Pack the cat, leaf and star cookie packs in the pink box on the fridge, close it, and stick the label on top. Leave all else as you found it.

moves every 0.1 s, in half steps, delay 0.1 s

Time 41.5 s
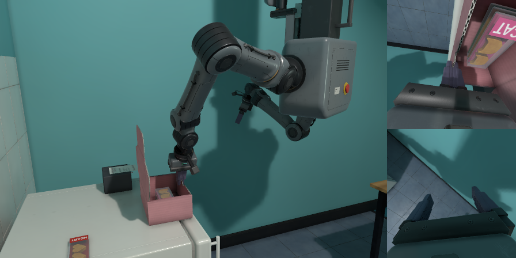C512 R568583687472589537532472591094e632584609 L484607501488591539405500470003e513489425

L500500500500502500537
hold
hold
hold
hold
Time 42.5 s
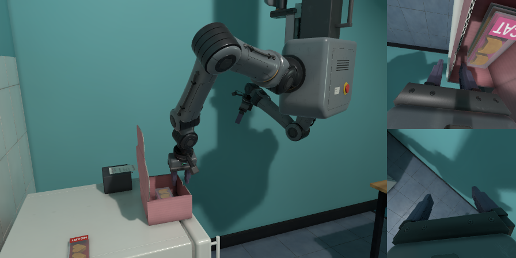C512 R568584687472589537532472591094e632584609 L484607501488591539404500471040e513489425

L501464494
L502452490
L502450490
L502456492
L501466494
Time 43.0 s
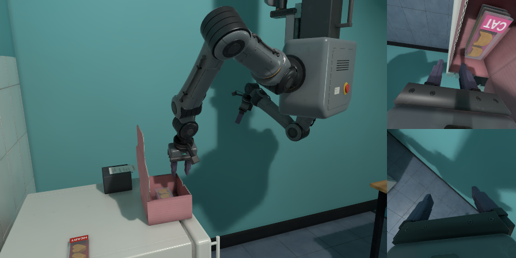C512 R568584687472589537532472591094e632584609 L485595498488591539404500471040e520479423

L501480496
hold
hold
hold
B500500502
B500500508
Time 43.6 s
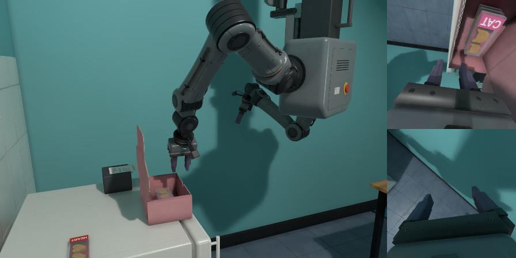C512 R568583687472589537532472591094e632584609 L485592498488591539404500471040e521477423

B500500517
L500500500 B501499527
Le503506495 B501499536
B501499543
B501499550
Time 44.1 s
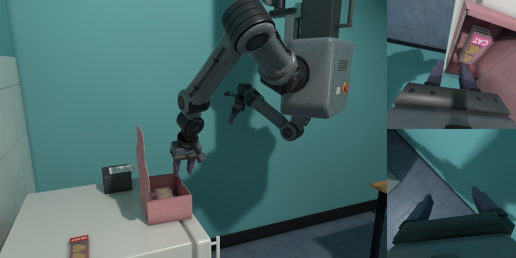C512 R553583682469589534523472593094e625584610 L488592486484591537408500462040e530477416

B501498558
B501498564
B501498569
B501498573
B502498576
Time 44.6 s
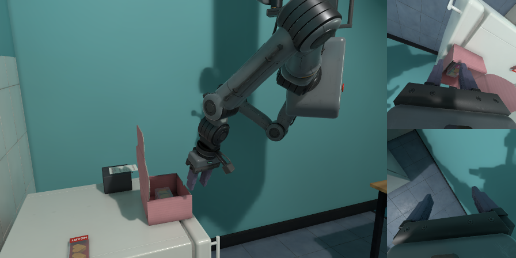C512 R514584660461589525498472596094e601584611 L504592455475591532421500438040e565478397

B502498579
B502498580
B501498580
B501499579
B502499577
